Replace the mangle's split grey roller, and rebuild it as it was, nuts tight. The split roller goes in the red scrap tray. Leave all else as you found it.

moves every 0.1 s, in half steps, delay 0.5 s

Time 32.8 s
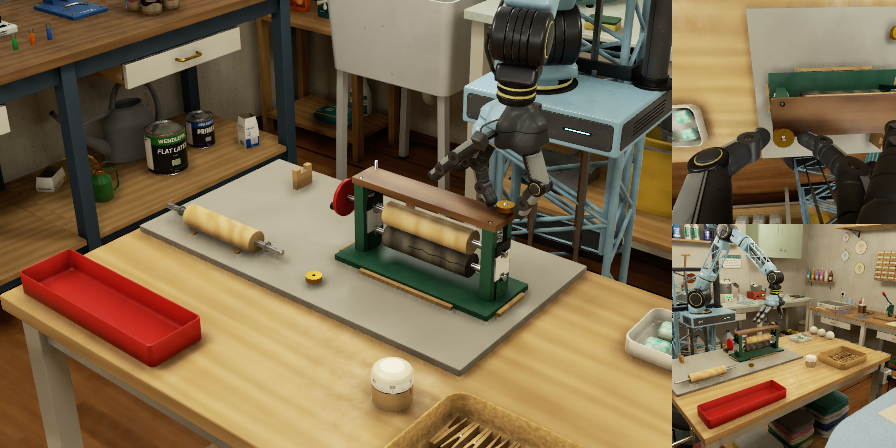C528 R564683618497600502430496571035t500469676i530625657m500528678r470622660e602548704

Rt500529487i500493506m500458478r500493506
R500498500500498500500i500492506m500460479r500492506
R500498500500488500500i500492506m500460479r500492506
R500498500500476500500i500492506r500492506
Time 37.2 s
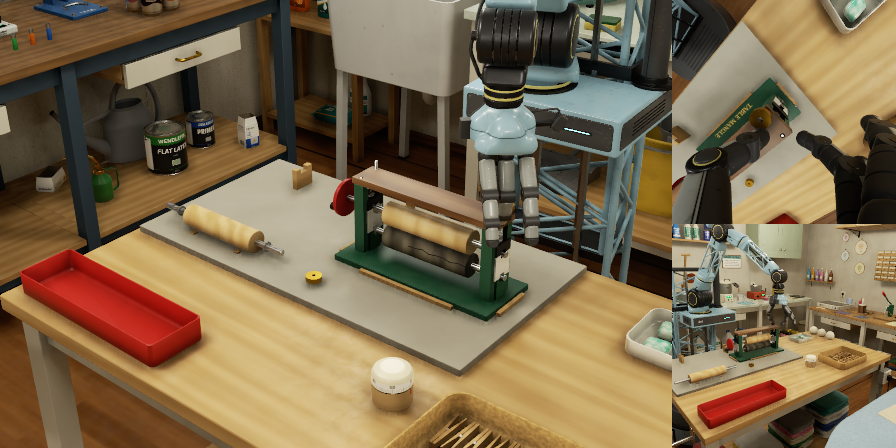C528 R560681608499600500507500400036t500468676i530611667m500528678r470614666e583550703

R517502538t500495502
R500502543t500492503i500501499r500502498
R483502538t500491502
R469502526t500493502
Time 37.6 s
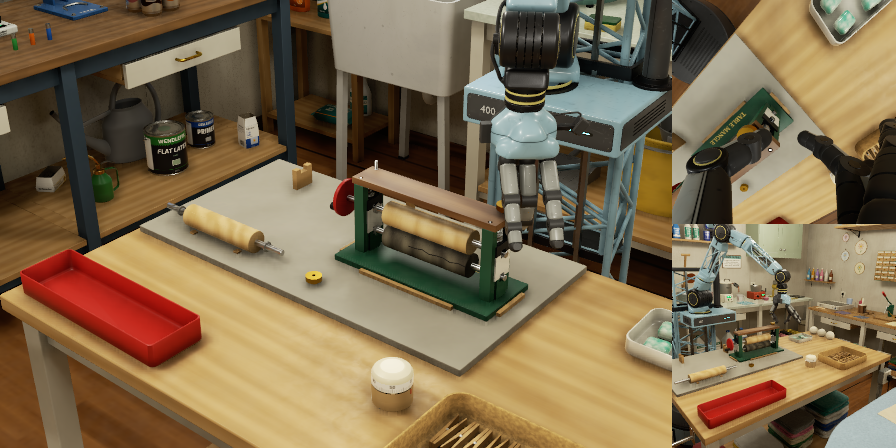C528 R567681606499600500508500400033t500472674i530622659m500529678r470620661e585551702

R463502516t500494501
R459504502
R462504489
R471500475t500503500
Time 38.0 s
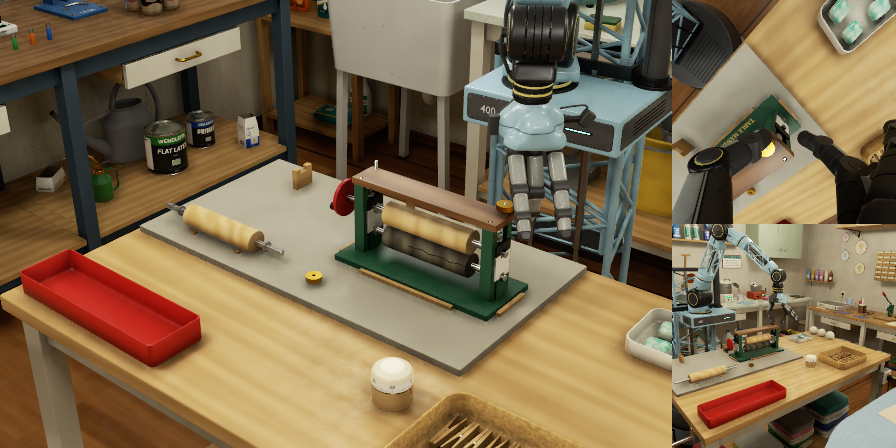C528 R570680613499600499507499400034t500471675i530624657m500529678r470624658e587547707

R485498466
R500500463t500504499
R516500463t500504499
R532502472t500505499
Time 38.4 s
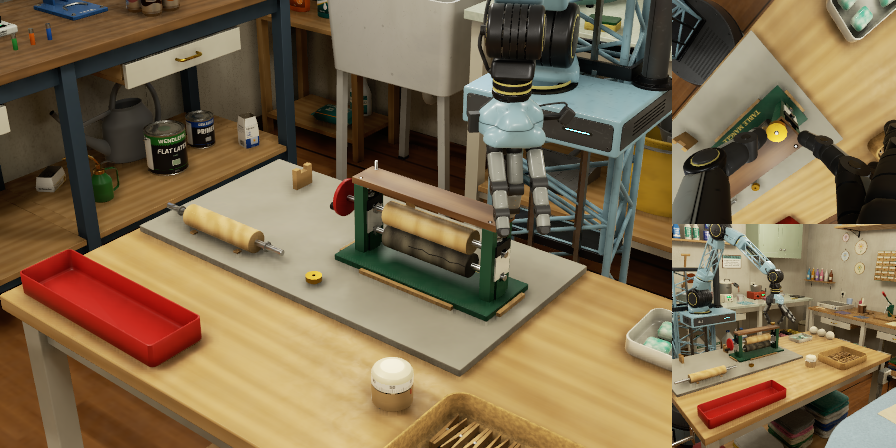C528 R562681615500600499507499400041t500465677i530624657m500529678r470623659e585547709

R543502484t500506499
R555502500
R551502514
R531500529t500498501
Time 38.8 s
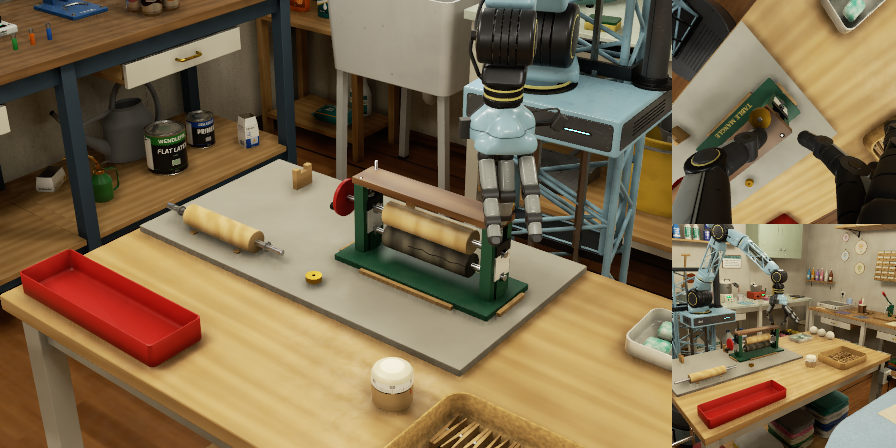C528 R559680607499600500507500400040t500465676i530624657m500529678r470623659e582550703

R514500539t500496501
R499500541t500494502
R483502538t500492502
R471502528t500492502
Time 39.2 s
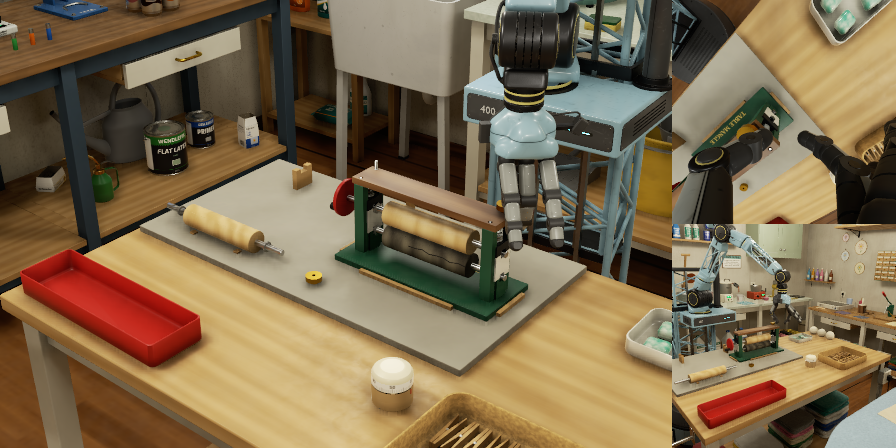C528 R567681606499600500508500400032t500473675i530624657m500529678r470623659e584551702

R460502516t500492502
R457504500t500494501
R462504489
R471502475
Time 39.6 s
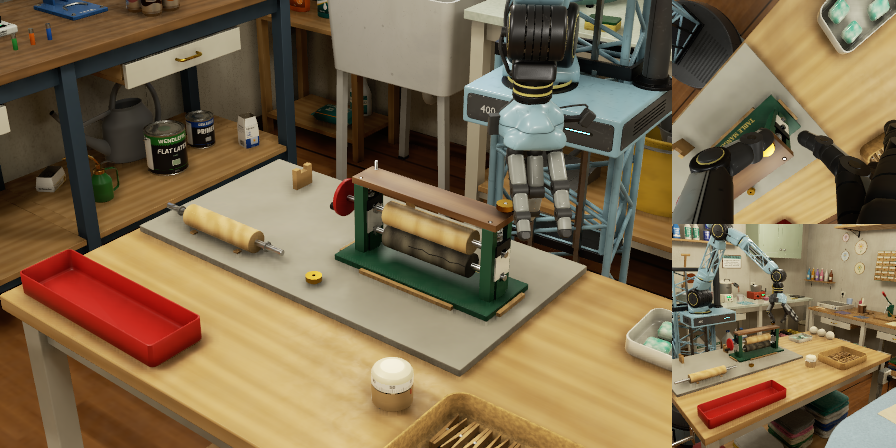C528 R570680613499600499507499400031t500474675i530624657m500529678r470623659e587547707

R482500466t500501500
R498500462t500502500
R516500463t500503500
R531500473t500504499
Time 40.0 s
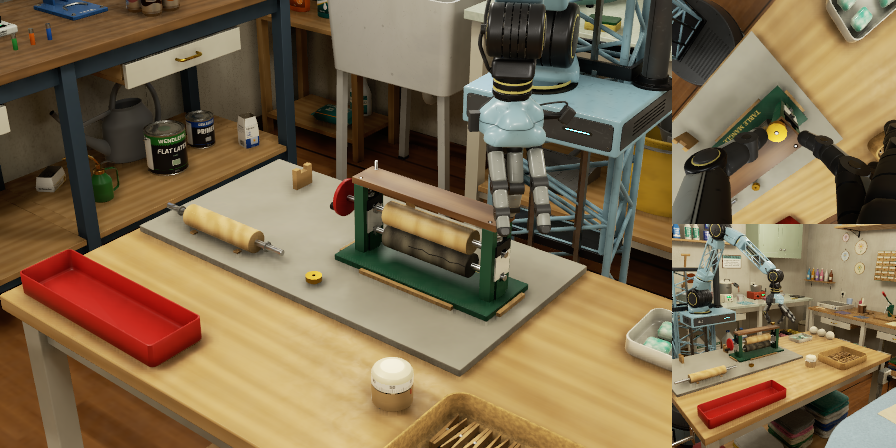C528 R562681615500600500507500400040t500465677i530624657m500529678r470623659e585547709

R544502485t500505499
R555502500t500506499
R555502515
R531500529t500498501
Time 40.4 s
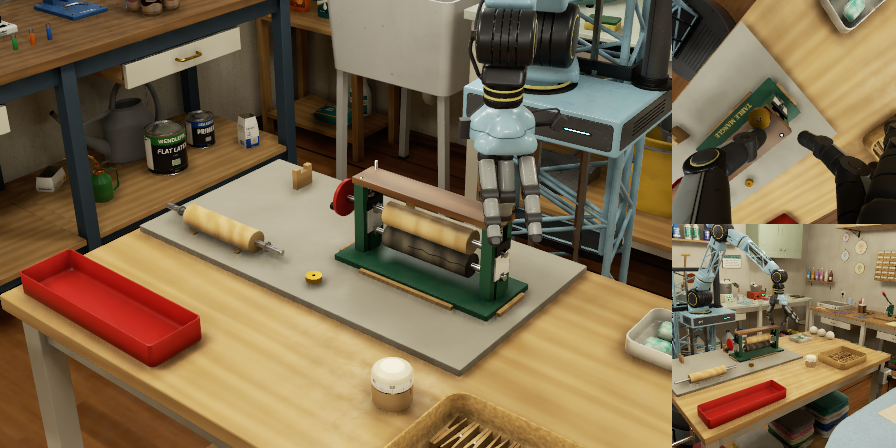C528 R559680607499600500507500400041t500464677i530624657m500529678r470623659e582550703

R514500539
R499500544t500494502
R483500541
R468502528t500493502
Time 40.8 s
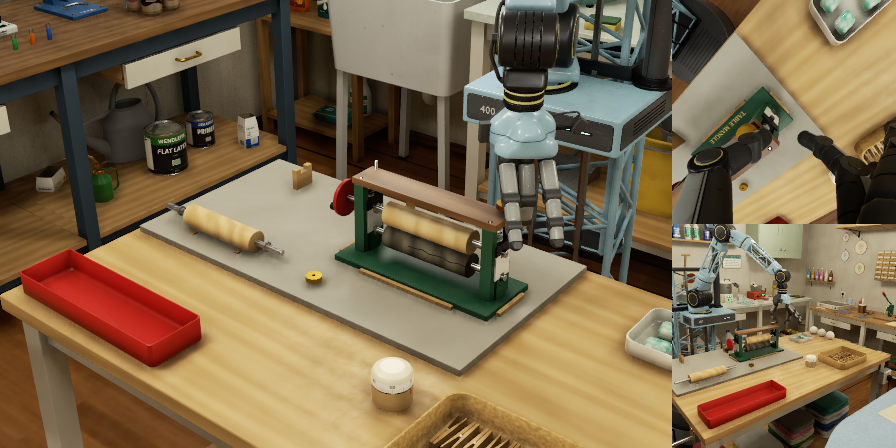C528 R569680606499600499508500400033t500473675i530624657m500529678r470623659e585550703

R461502514t500493501
R459504502
R461504487t500497500
R470502474
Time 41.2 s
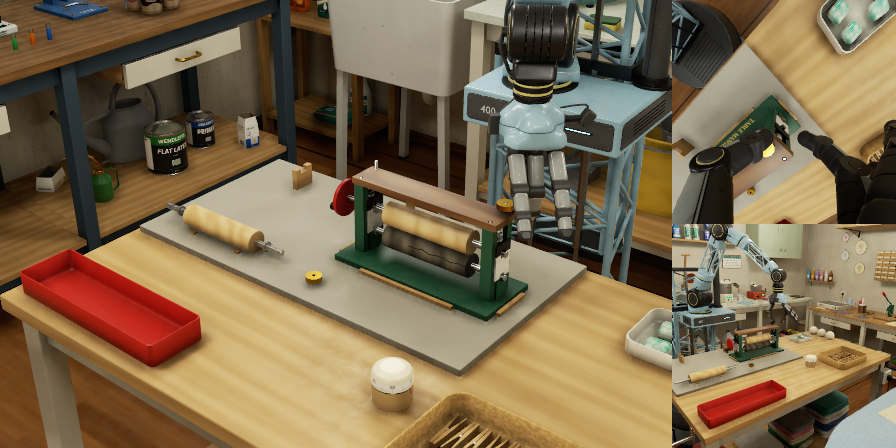C528 R569680614499600499507499400033t500473675i530624657m500529678r470623659e587547709

R482500466t500501500
R500500463
R517500465t500503500
R531500473t500504500
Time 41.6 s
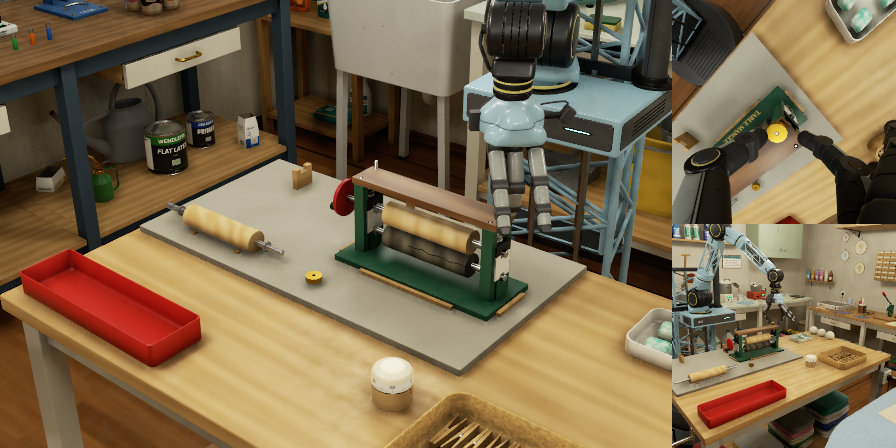C528 R562680615500600500507500400040t500466676i530624657m500529678r470623659e585547709

R543502484t500505499
R555502500t500506499
R554502517
R532500530
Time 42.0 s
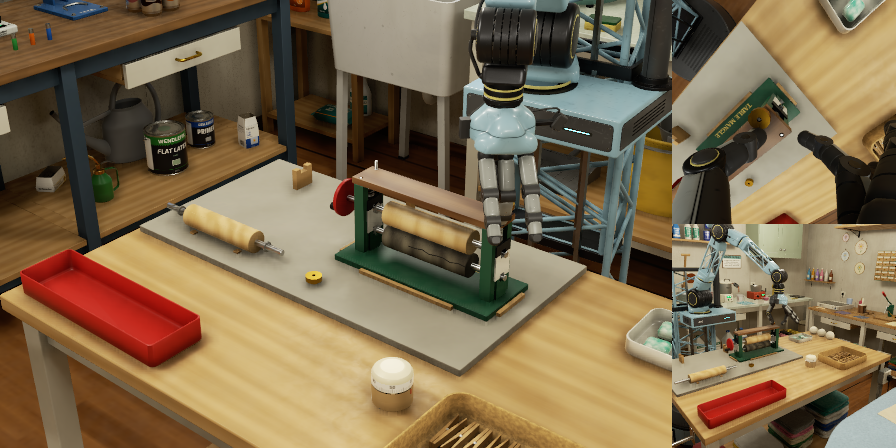C528 R559680608500600500507500400041t500464676i530624657m500529678r470623659e582550704

R514502539t500497501
R499502541t500494502
R483500538t500493502
R470502529t500492502
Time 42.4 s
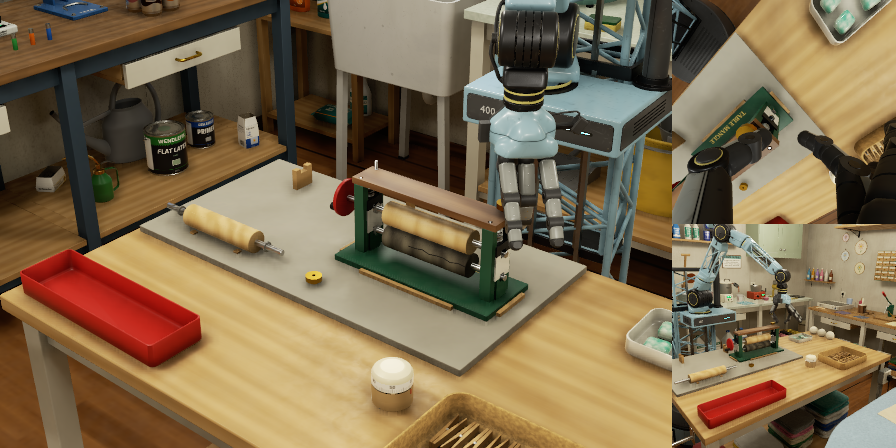C528 R567680606499600500508500400033t500472675i530624657m500529678r470623659e584551702

R459502517t500492502
R456504502
R461504487
R471502475
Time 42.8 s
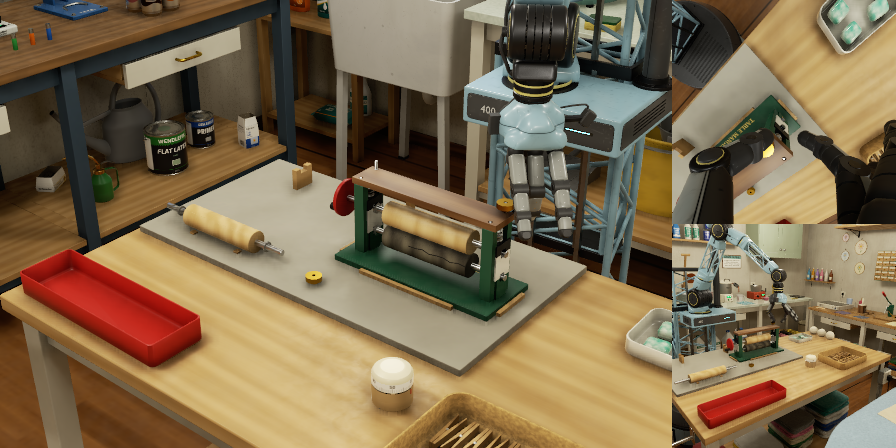C528 R570680613499600499507499400031t500474675i530624657m500529678r470623659e587547707

R482498469t500501500
R493500478t500502499
hold
Rt500503499
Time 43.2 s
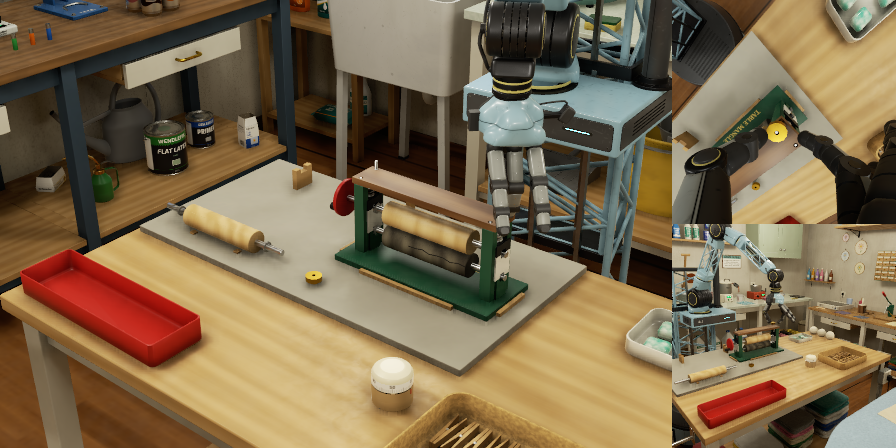C528 R562680615500600500507500400040t500466677i530624657m500529678r470623659e585547709

Rt500503499
hold
hold
Rt500502500
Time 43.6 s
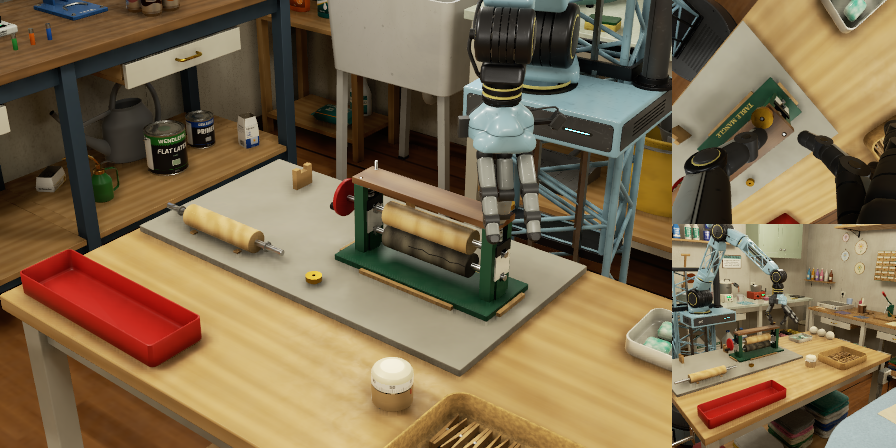C528 R559680610500600500507500400040t500466677i530624657m500529678r470623659e582549705

R502502501t500502500
hold
hold
hold
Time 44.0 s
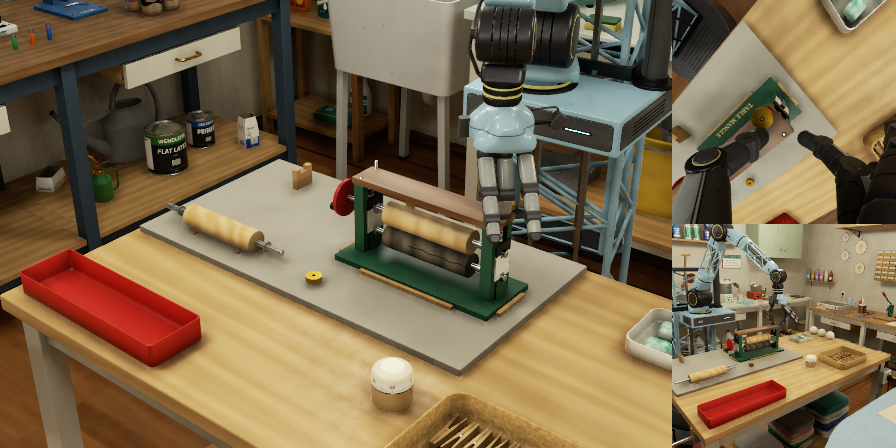C528 R559680610500600499507499400037t500468676i530624657m500529678r470623659e582549705

R509500484
R519500472
R532502472
R541504485
R543502502t500497501
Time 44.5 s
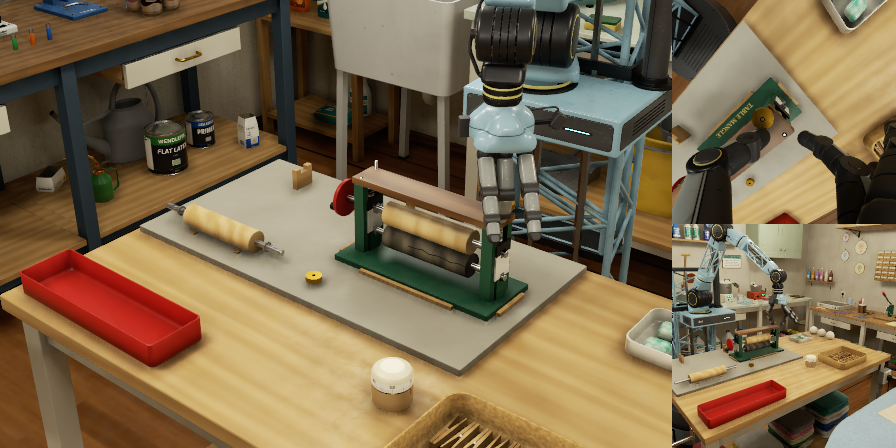C528 R559680610500600499507499400036t500469676i530624657m500529678r470623659e582549705

R535502514t500496501
R526500528t500495501
R516500537t500494502
R497500540t500494502
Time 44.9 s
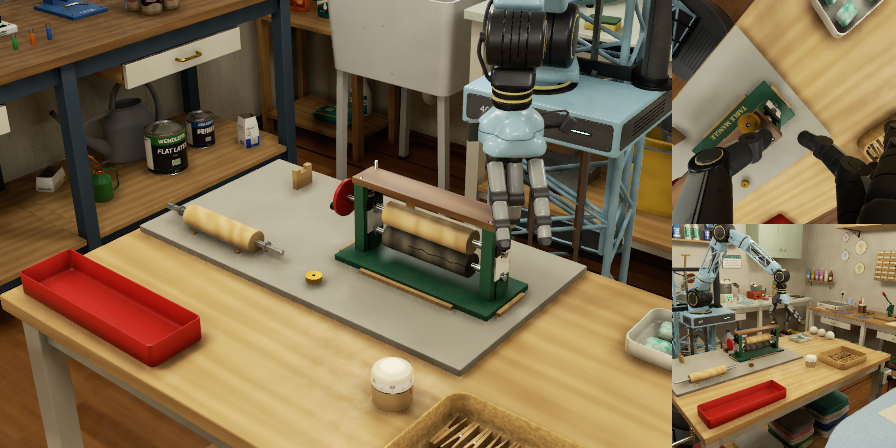C528 R563680605500600500508500400033t500473675i530624657m500529678r470623659e583551702

R482500537t500495501
R469502527t500496501
R463502516
R476504513t500499500
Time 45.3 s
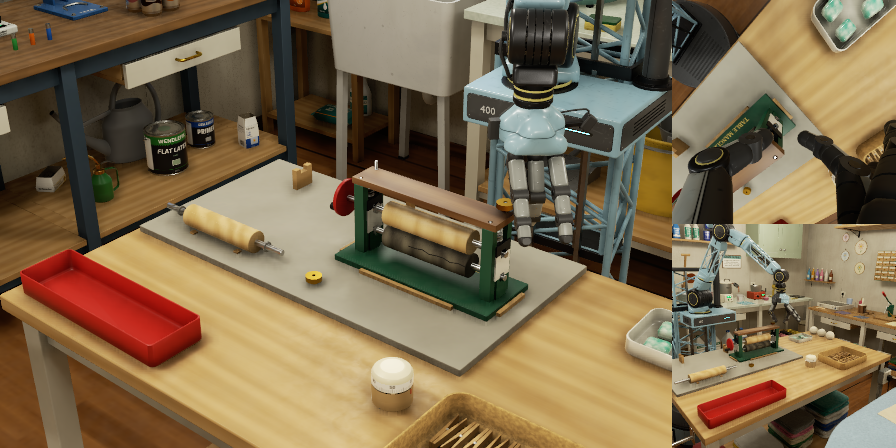C528 R570680609500600499507499400034t500472675i530624657m500529678r470623659e586549704

R490506515t500501500
R500504513t500502499
R499502507t500503499
hold
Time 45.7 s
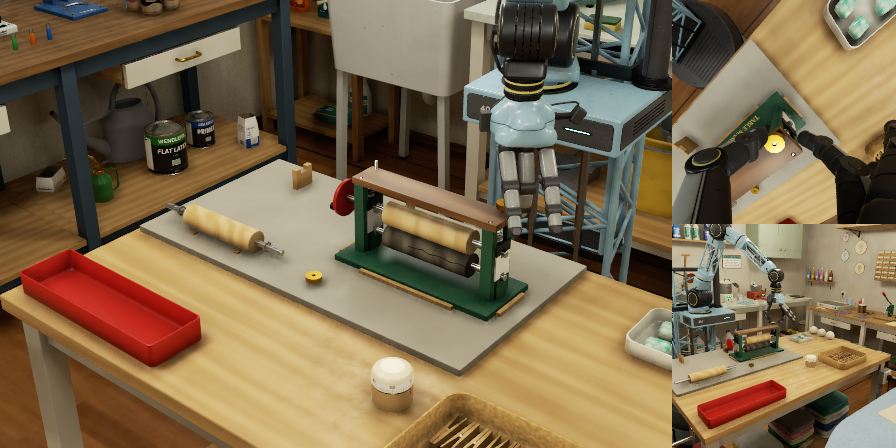C528 R565681616500600499507499400040t500465677i530624657m500529678r470623659e585547710

hold
hold
R500502500t500504500m500496500r500502498
R497502500501498498500t500507500m500495500
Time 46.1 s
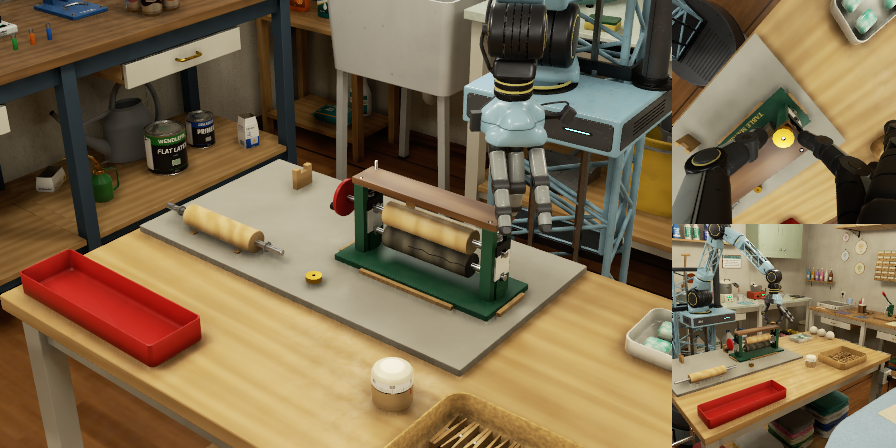C528 R564681618500600499507499400039t500466676i530624657m500529678r470623659e585546711

Rt500505500m500495500
R500500500500494500500t500505500m500495500
R503500500500482500500t500505500m500495500
R502500501500466500500t500502499m500497499
R499500502500444500500t500506498i500496504m500489496r500500499
R499500502500426500500t500511496i500493506m500482493r500496503
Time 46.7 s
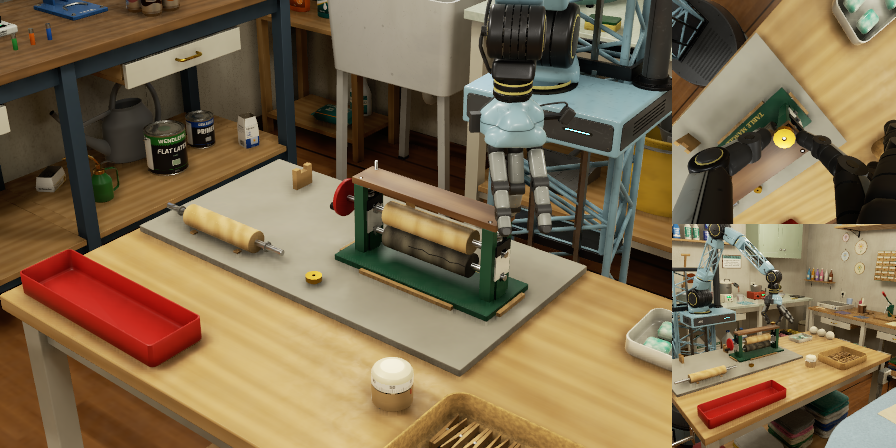C528 R564682618500600500508500400030t500472676i530624657m500525678r470622659e585546710

R500500500500418500500t500514495i500493506m500478491r500493506
R500500500500416500500t500514495i500492506r500493505
R500498500500416500500i500492506r500495504
R500498500500418500500i500492506r500496503
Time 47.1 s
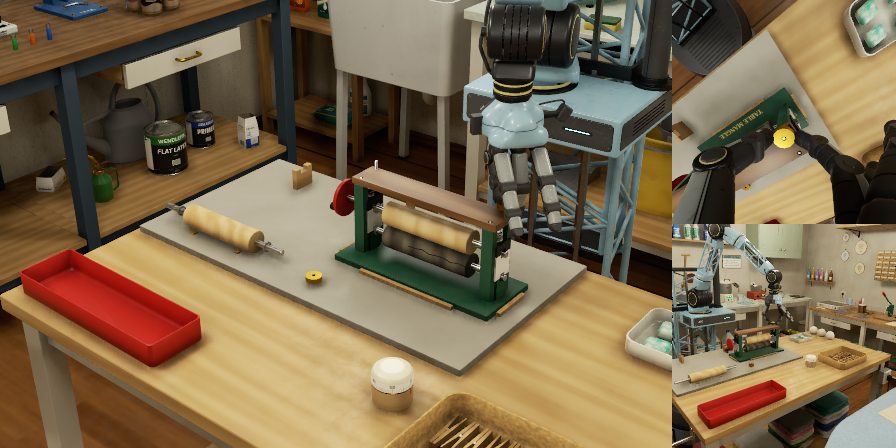C528 R564682618500600500533500406024t500475676i530624657m500523678r470621660e583546711

R500498500500428500500i500492505r500494504
R500498500500444500500i500492505r500497502
R500492500500468500500i500492505
R500486500i500492505r500499501
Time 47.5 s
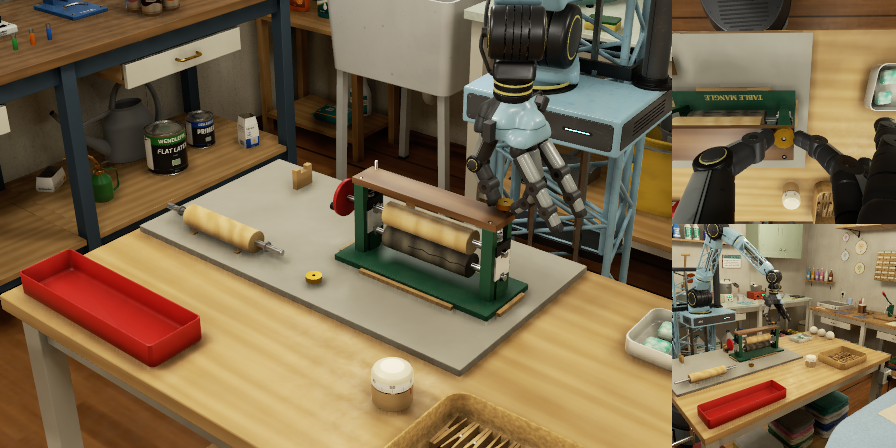C528 R564682618500600500577500436022t500476675i530616664m500521677r470612667e580547712

R500476503
R500470500
R500478500r500501499
R500492500
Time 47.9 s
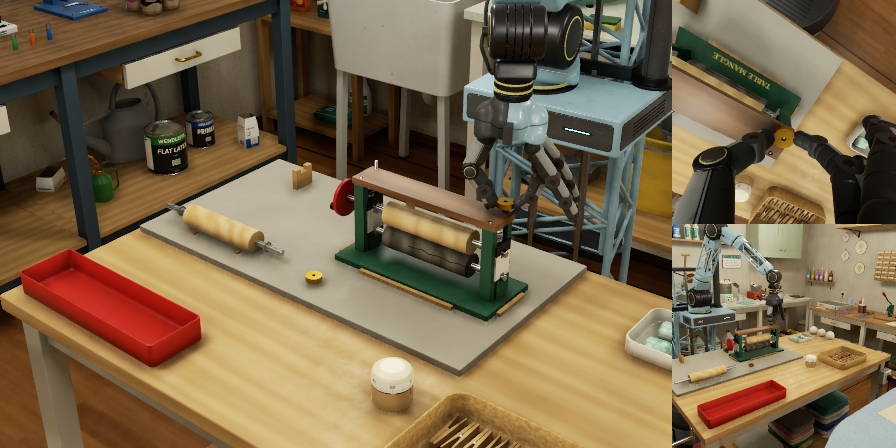C528 R564682618499600500598500479022t500476675i530606671m500521677r470607671e576547713

hold
Ri500499500r500497502
R500496500
R502480501500498500500
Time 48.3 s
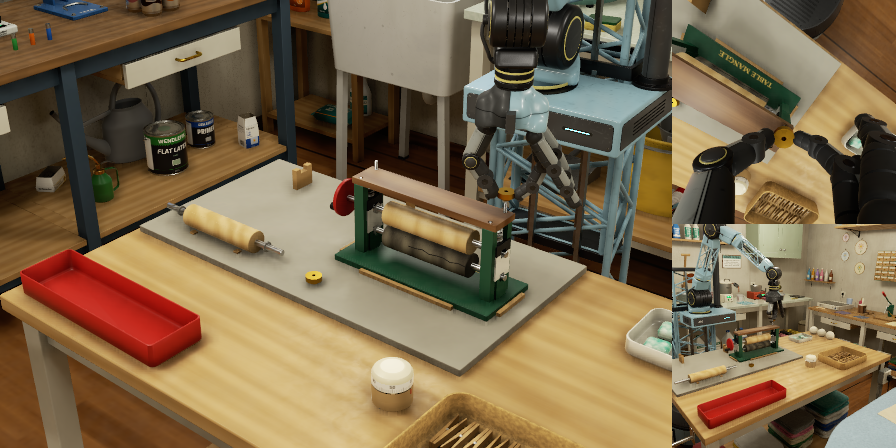C528 R564676618499600499598500481022t500476675i530600675m500521677r470607671e577546715

R505462504500496500500i500498501r500499500
R518468513500486500500
R530490520500474500500
R539528525501468498500i500498501r500497502
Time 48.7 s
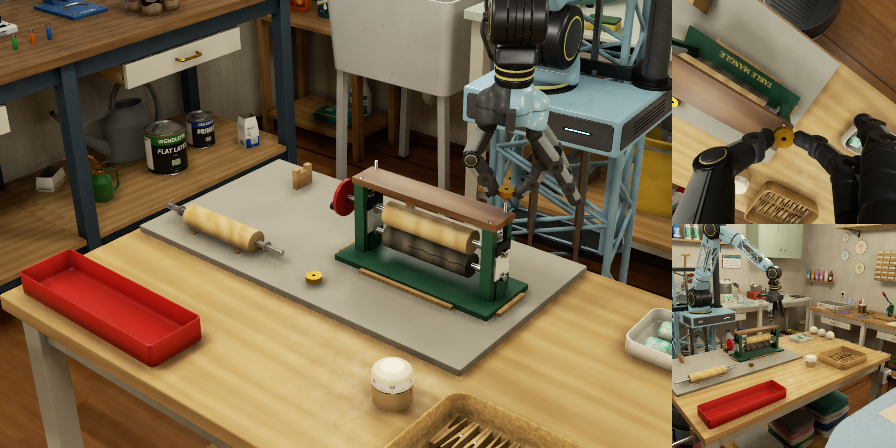C528 R564676618500600500598500481022t500476675i530599675m500521677r470607671e577546715

R540558527501468498500r500495503
R540578527500466500500
R542580528500466500500i500499500r500499500e500508479
R543580529498466499500r500499500
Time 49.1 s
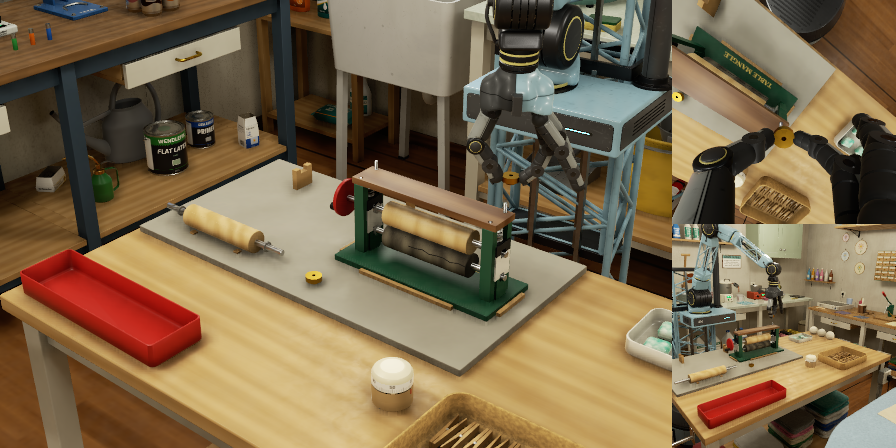C528 R567671620500600500599500488022t500476675i530597676m500521677r470604672e579544719

R543580526498466499500
R540580527500468500500r500497501
R540582527500468500500
R534582521500472500500r500497501
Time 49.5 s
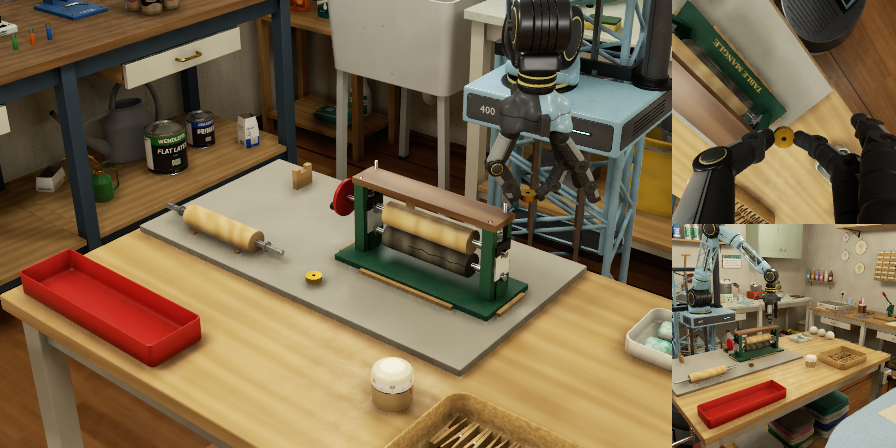C528 R575683625500600500599500513022t500476675i530596676m500521677r470600675e579544718

R524582518500480500500r500497501
R515572510501490498500
R505558504498496499500
R500540500
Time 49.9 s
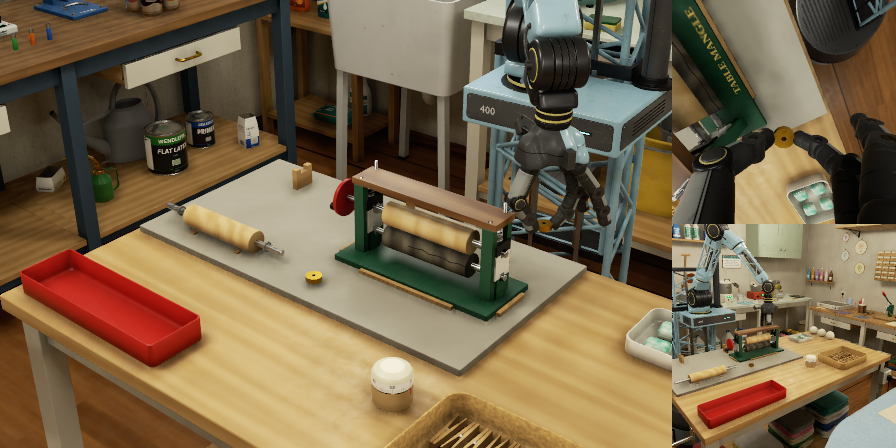C528 R585701631500600500593500537022t500476675i530595676m500521677r470598675e578547711

R499524502500500500500
R499512502
hold
hold
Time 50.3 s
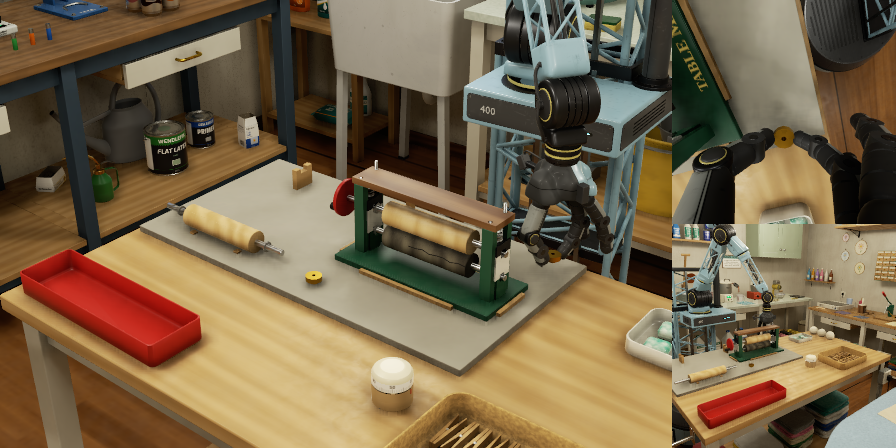C528 R589719634500600500587500549022t500476675i530595676m500521677r470595676e575555698

Rt500510497m500484494
Rt500503499m500494498
Rt500499500m500501500
hold
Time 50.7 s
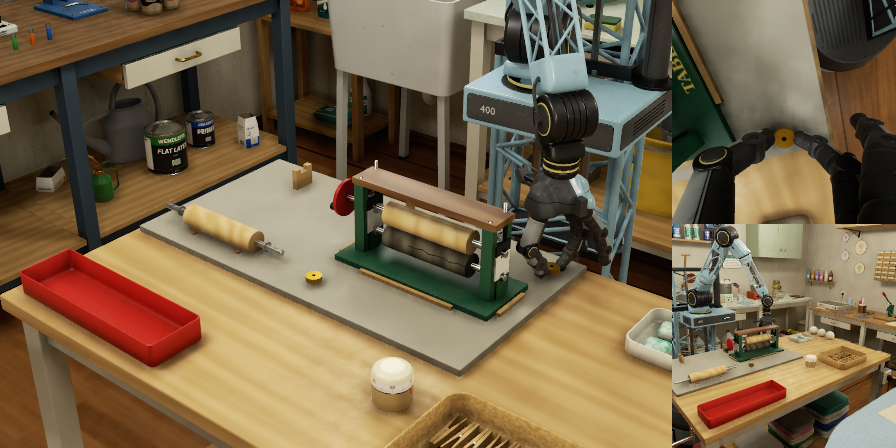C528 R589722634500600500587500549021t500476675i530595676m500522678r470595676e575556696

Rt500499500
Rt500499500m500501500
Rt500497500m500503500
Rt500492500i500510495m500507500r500510495
Rt500490500i500519490m500508500r500519489
Rt500490501i500523486m500508500r500520488
Rt500492501m500506500r500519487
Rt500494501m500505501r500513490
Rt500498500i500509492m500501500r500510492
